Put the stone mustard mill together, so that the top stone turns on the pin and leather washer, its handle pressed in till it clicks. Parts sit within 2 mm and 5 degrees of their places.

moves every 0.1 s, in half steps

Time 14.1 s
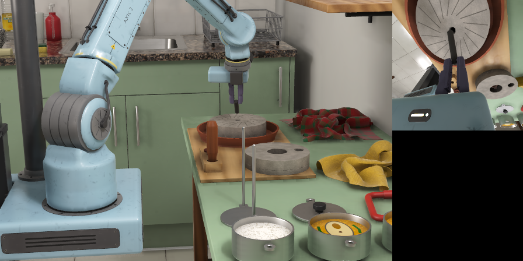C515 R527597685502598519599500485011e470504633

R504490513464490505500
R504492513466490504500
R504492513465490502500
R502492514465492502500
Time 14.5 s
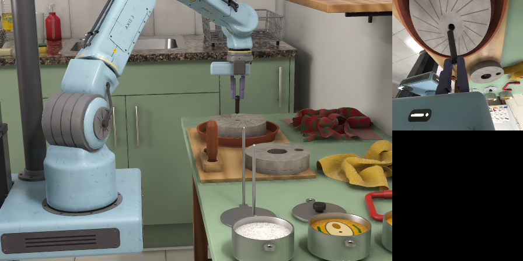C515 R527595688500600492600500493011e470513643

R505494515465492502500
R503496516465490502500
R501496516465490502500
R501496516465492500500
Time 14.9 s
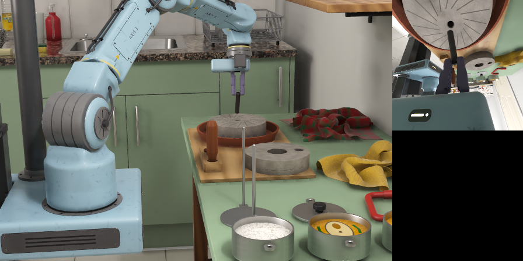C515 R528594692500594466600500500011e472525653

R503498516466492500500
R501498516466490500500
R500500515468492499500
R500500513476494497500
